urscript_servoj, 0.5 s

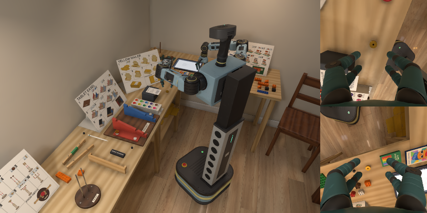R joints 96 67 -108 97 90 -77 16, 478 -363 141, 0 -1 -100, 98 22 0, 56, tips 18 -37 131, 19 36 131, -19 36 131, -19 -36 131. L joints 86 6 -106 61 95 -74 98, 533 9 93, -1 1 -100, -74 -68 1, 56, tips 19 36 131, 19 -36 131, -19 -36 131, -19 36 131. Torso joints 717. Base. Camera -689 1131 1212, 59 -50 -64, -64 -77 1
servoj([1.6758, 1.1768, -1.8875, 1.6915, 1.5741, -1.3460, 0.2852]) # right
rq_move(127) # right
set_thumb([0.018, -0.037, 0.131]) # right
set_index([0.019, 0.036, 0.131]) # right
set_middle([-0.019, 0.036, 0.131]) # right
set_ring([-0.019, -0.036, 0.131]) # right
servoj([1.4995, 0.0968, -1.8469, 1.0678, 1.6523, -1.2970, 1.7133]) # left
rq_move(126) # left
set_thumb([0.019, 0.036, 0.131]) # left
set_index([0.019, -0.036, 0.131]) # left
set_middle([-0.019, -0.036, 0.131]) # left
set_ring([-0.019, 0.036, 0.131]) # left
set_torso([0.717])
set_base([0.000, 0.000, 0.0000])

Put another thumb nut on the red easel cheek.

servoj([1.6751, 1.1762, -1.8875, 1.6899, 1.5753, -1.3454, 0.2837]) # right
rq_move(126) # right
set_middle([-0.019, 0.037, 0.131]) # right
servoj([1.4718, 0.0802, -1.8565, 1.0419, 1.6346, -1.2669, 1.7098]) # left
rq_move(131) # left
set_thumb([0.019, 0.034, 0.131]) # left
set_index([0.019, -0.034, 0.131]) # left
set_middle([-0.019, -0.034, 0.131]) # left
set_ring([-0.019, 0.034, 0.131]) # left
set_base([0.000, 0.000, -0.0001])
